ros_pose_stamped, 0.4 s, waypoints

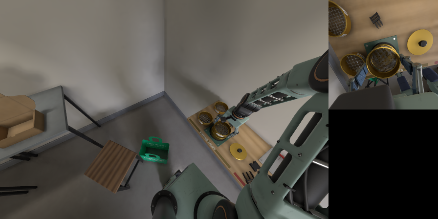R 439 170 902, 0 0 -100, -13 -99 0, 103. Base. Camera -35 189 1563, 35 42 -84, 77 -64 0
pose: {position: {x: 0.4391, y: 0.1697, z: 0.9024}, orientation: {x: -0.998, y: 0.063, z: -0.001, w: 0.002}}
gripper: {position: 0.1030}
base: {forward: 0.0000, left: 0.0000, turn_left: 0.000}

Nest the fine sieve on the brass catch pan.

pose: {position: {x: 0.4390, y: 0.1675, z: 0.8975}, orientation: {x: -0.998, y: 0.062, z: -0.001, w: 0.003}}
gripper: {position: 0.0932}
base: {forward: 0.0000, left: -0.0001, turn_left: 0.000}
